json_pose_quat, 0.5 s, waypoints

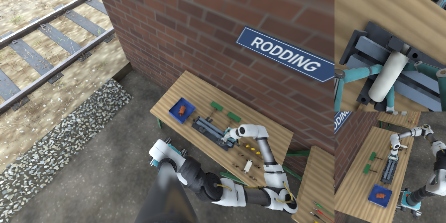R 452 -293 111, 0 1 -100, 0 100 1, 40, tips 0 -22 201, 24 14 200, -24 14 199. Base. Camera 21 24 1120, 29 23 -93, 61 -79 -1
{"arm": {"position": [0.452, -0.293, 0.111], "rotation": [0.001, -0.001, -1.000, -0.004], "gripper": 0.040, "thumb": [0.000, -0.022, 0.201], "index": [0.024, 0.014, 0.200], "middle": [-0.024, 0.014, 0.199]}, "base": [0.000, 0.000, 0.000]}

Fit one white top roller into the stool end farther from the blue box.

{"arm": {"position": [0.453, -0.294, 0.109], "rotation": [0.002, -0.001, -1.000, -0.002], "gripper": 0.024, "thumb": [0.000, -0.013, 0.198], "index": [0.025, 0.014, 0.200], "middle": [-0.024, 0.011, 0.199]}}
